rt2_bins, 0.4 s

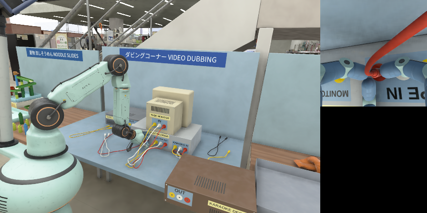R 479 -207 46, 80 -19 -56, 51 71 48, 14, tips 0 -16 130, 15 9 133, -12 0 129. Base. Camera -498 -753 622, 87 41 -29, 43 -90 4

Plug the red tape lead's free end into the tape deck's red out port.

0 122 125 147 137 149 106 210 128 127 129 128 128 128 126 133 130 128 128 128
